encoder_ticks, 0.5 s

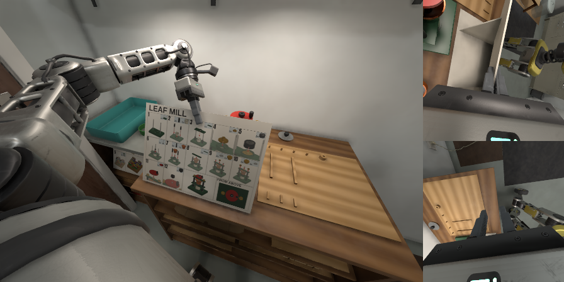R joints 118 60 -101 103 -74 100 111, 419 -293 299, 0 0 -100, -93 -37 0, 28. L joints 92 64 -87 82 -52 101 -43, 412 298 244, -32 -53 -78, -83 -24 50, 3. Torso joints 406. Base. Head 34 42. Camera 110 47 506, 62 42 -67, 56 -83 0
3391,2734,895,3217,1211,3181,3308,28,3089,2774,1061,2983,1458,3200,1556,3,406,0,0,2048,2435,2525

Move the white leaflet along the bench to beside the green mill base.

3391,2734,895,3217,1211,3181,3308,28,3083,2772,1059,2979,1457,3199,1553,0,406,0,0,2048,2433,2525
